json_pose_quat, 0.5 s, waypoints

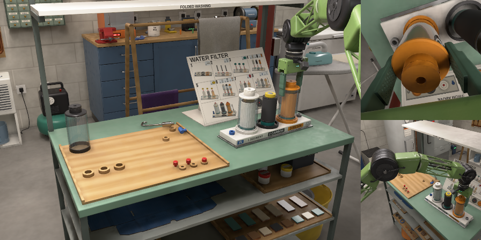R 986 -341 148, 0 0 -100, -14 99 0, 73. Base. Camera -148 559 592, 87 -33 -38, -36 -93 0
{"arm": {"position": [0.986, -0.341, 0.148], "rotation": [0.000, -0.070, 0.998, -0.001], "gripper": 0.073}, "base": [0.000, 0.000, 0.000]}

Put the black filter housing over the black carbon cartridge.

{"arm": {"rotation": [0.001, -0.074, 0.997, -0.001], "gripper": 0.086}}
